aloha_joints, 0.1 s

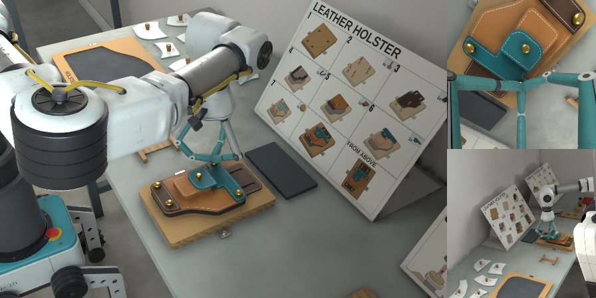R joints 71 83 -72 112 -96 84 109, 423 -386 34, -1 0 -100, -18 98 0, 0, tips 0 -6 168, 5 3 168, -5 3 168. Torso joints 248. Base. Camera 91 -1044 704, 36 67 -64, 88 -47 0
[1.239, 1.454, -1.252, 1.958, -1.673, 1.468, 1.896, 0.00, 0.000, -0.006, 0.168, 0.005, 0.003, 0.168, -0.005, 0.003, 0.168, 0.248, 0.000, 0.000, 0.000]

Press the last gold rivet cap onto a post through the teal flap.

[1.231, 1.449, -1.256, 1.955, -1.681, 1.459, 1.900, 0.00, 0.000, -0.002, 0.166, 0.001, 0.001, 0.166, 0.000, 0.000, 0.166, 0.248, 0.000, 0.000, 0.000]
